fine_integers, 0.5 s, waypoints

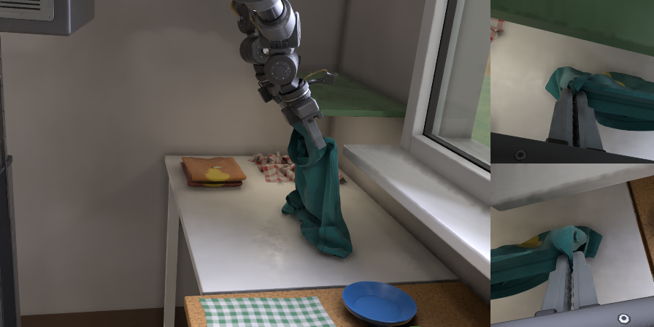R 671 -46 1016, 52 5 -85, 10 -99 1, 5. L 648 170 1016, 53 5 -85, 10 -100 0, 3. Base. Camera 316 -1285 1386, 14 94 -32, 99 -12 8
67088,-4634,101584,-29979,-1598,-8542,459,64804,17001,101648,-29920,-1450,-8600,271,0,0,0

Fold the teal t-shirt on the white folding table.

64096,-5060,95936,-30159,-1599,-8087,251,61810,16730,96033,-30070,-1426,-7947,326,-1,0,0
